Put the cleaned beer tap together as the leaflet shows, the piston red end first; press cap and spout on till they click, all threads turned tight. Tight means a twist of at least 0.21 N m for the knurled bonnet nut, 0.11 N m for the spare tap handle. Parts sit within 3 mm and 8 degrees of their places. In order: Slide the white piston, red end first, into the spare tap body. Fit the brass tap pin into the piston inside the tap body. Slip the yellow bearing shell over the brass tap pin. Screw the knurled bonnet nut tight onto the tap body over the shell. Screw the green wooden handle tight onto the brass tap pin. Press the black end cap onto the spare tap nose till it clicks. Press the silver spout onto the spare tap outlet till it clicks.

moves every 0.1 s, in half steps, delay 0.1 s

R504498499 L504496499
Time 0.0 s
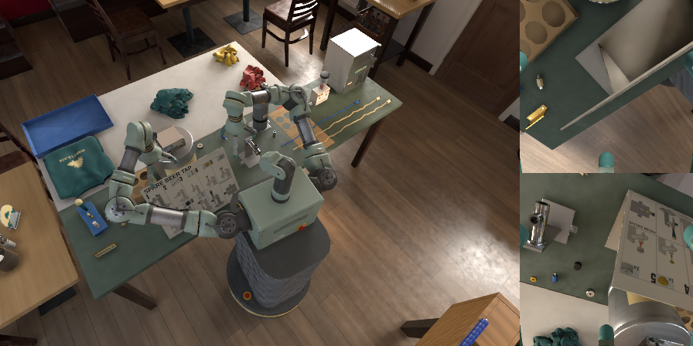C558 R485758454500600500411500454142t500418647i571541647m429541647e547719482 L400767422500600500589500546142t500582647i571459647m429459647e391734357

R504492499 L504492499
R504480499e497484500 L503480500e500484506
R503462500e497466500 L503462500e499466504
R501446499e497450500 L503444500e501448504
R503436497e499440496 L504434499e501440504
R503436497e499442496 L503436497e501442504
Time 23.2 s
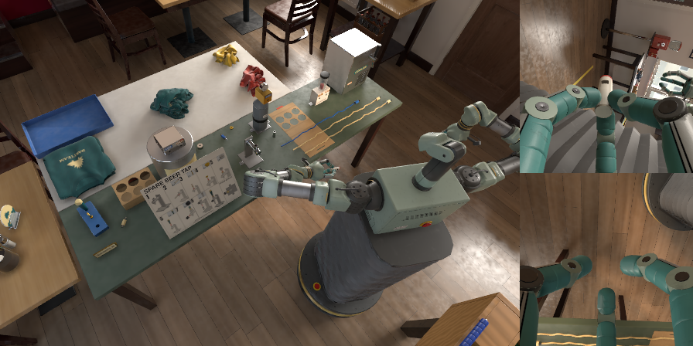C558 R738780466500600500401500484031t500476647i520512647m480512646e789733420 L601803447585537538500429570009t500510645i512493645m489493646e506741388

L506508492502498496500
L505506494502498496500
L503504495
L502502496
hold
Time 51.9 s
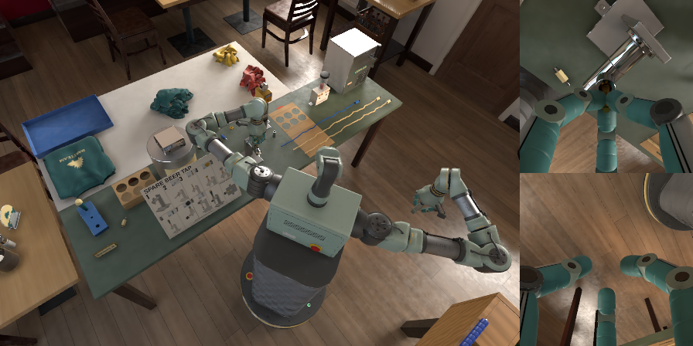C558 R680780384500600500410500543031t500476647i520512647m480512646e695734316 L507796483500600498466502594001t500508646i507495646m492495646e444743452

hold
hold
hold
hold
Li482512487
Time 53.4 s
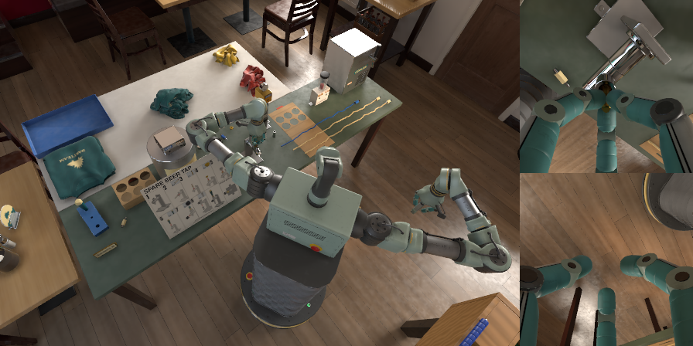C558 R680780383500600500410500543031t500476647i520512647m480512646e695734316 L507796483500600499466501594005t500510646i509495647m490495646e445743452

L500500498t500503500i503498499m497498500
Lt500507500i507496499m494496500
Lm495497500
Li505498500
Li502499501
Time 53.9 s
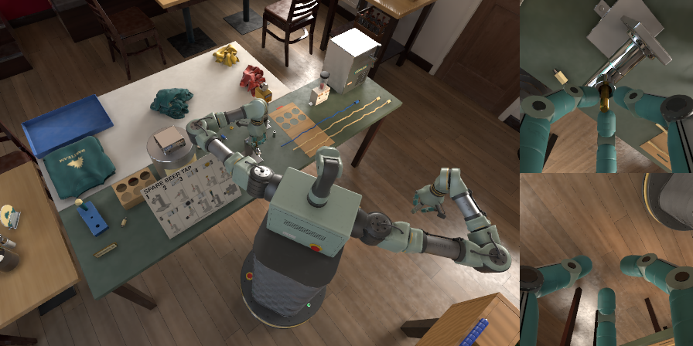C558 R680780384500600500410500543031t500476647i520512647m480512646e695734316 L507796483500600498466501594019t500517646i515491646m485491646e445743452

hold
L498492498t500501500
L498482498
L496468499500498500500
L494452499500496500500
L482450503500484500500
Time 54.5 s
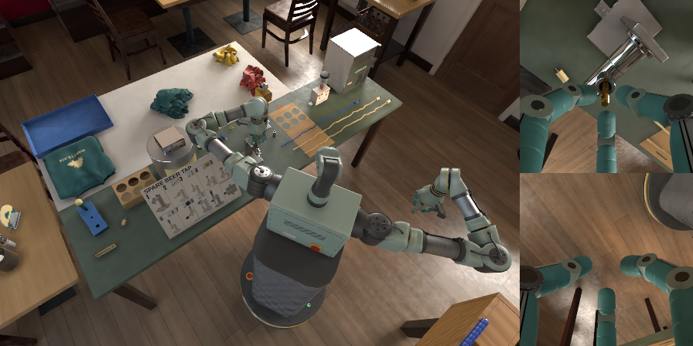C558 R680780384500600500410500543031t500476647i520512647m480512646e695734316 L507792483500600498465501594020t500518646i516491647m485491646e445741453

L465458507500466500500
L437484515500444500500
L414510520502422500500
L396532525502408502500
L389542526502400502500
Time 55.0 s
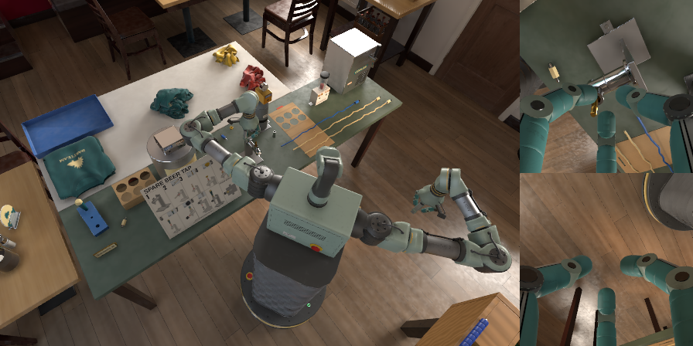C558 R680780384500600500410500543031t500476647i520512647m480512646e695734316 L493789487500600499429501570021t500518646i516491647m484491646e438738445

L392544525500402502500
L400542524502410500500
L422532519502428500500
R500498498 L443522514502448502500
L467512507500468502500
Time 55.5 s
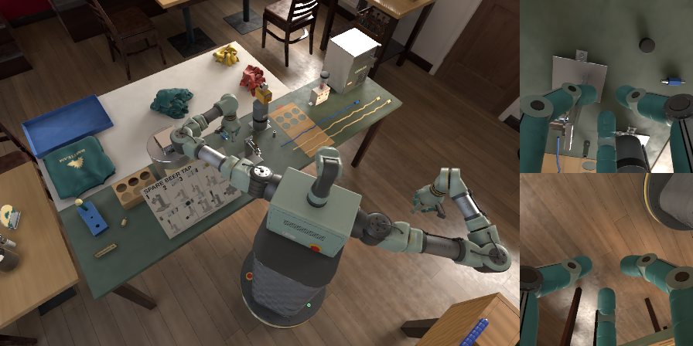C558 R680780384500600500410500543031t500476647i520512647m480512646e695734316 L474798492500600500401500515021t500518646i516491647m484491646e431737436

hold
hold
hold
L500496498
B503500500
B513499500
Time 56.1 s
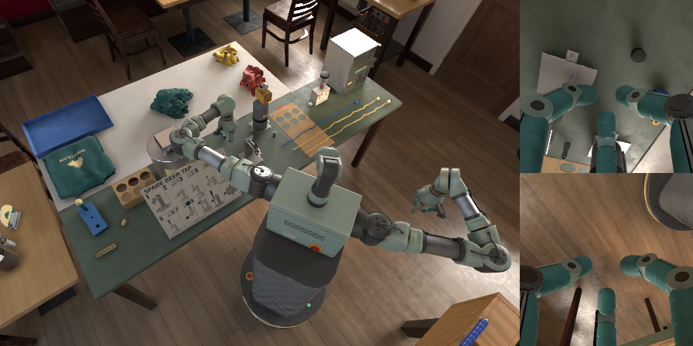C558 R680780384500600500410500543031t500476647i520512647m480512646e695734316 L472799493500600499400500508021t500518646i516491647m484491646e431737436

B526497500
L505500505500500500500 B538495500
B546494500
B550494500
B550495500
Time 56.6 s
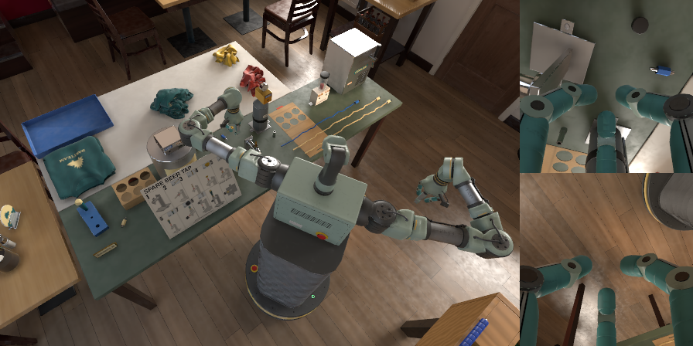C558 R689780398500600500410500543031t500476647i520512647m480512646e703734329 L481799507500600500400500508021t500518646i516491647m484491646e439737448

B545495500
B537496501
B526497501
B513498500
hold
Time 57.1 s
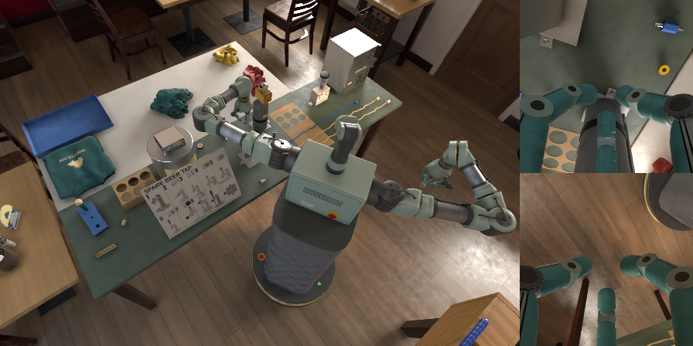C558 R699780416500600499410500543031t500476647i520512647m480512646e714734346 L491799524500600499400500508021t500518646i516491647m484491646e449737465

hold
hold
hold
hold
hold
